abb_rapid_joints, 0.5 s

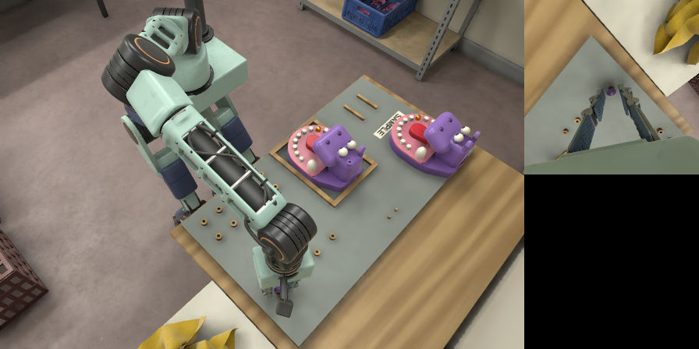R joints 49 59 54 70 -46 73 33, 601 -226 53, -1 0 -100, -50 -87 0, 32. Torso joints 311. Base. Camera 741 -418 865, -38 38 -85, 70 71 0
MoveAbsJ [48.8,58.9,53.5,69.6,-46.1,73.0,33.1], vmax, fine, tool0;
g_MoveTo 32.4;
Set_torso [310.7];
Set_base [0.0,0.0,0.0];

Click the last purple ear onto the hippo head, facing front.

MoveAbsJ [48.7,58.8,53.5,69.6,-46.0,73.1,33.0], vmax, fine, tool0;
g_MoveTo 11.4;
Set_base [-0.1,-0.1,0.0];
